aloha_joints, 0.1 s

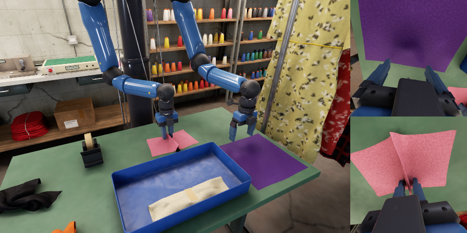R joints -33 5 89 0 -94 33, 404 -6 16, 0 0 -100, 0 -100 0, 24. L joints 8 25 64 0 -90 -8, 580 287 40, 0 0 -100, 0 -100 0, 94. Torso joints 751. Base. Camera 1117 -287 548, -79 36 -49, 42 91 -1
[0.143, 0.440, 1.125, 0.001, -1.568, -0.145, 1.00, -0.574, 0.083, 1.549, 0.003, -1.634, 0.574, 0.26, 0.751, 0.000, 0.000, 0.000]

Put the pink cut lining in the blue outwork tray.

[0.143, 0.441, 1.124, 0.001, -1.567, -0.145, 1.00, -0.555, 0.117, 1.509, 0.002, -1.628, 0.554, 0.26, 0.751, 0.000, 0.000, 0.000]
